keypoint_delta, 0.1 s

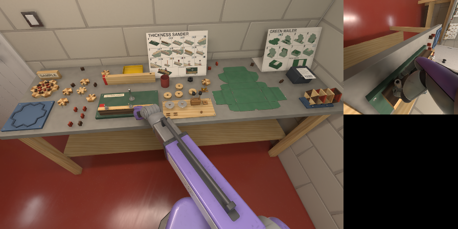R -154 736 576, 16 61 78, -93 36 -9, 9, tips 16 27 122, 15 69 123, 7 33 78, -8 29 70, -18 31 63. Base. Camera 780, 0 80 60, 100 0 0

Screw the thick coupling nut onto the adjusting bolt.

R529495504444520496449500496t499500500i500500500m500501503r500501503l500500505 B500500500
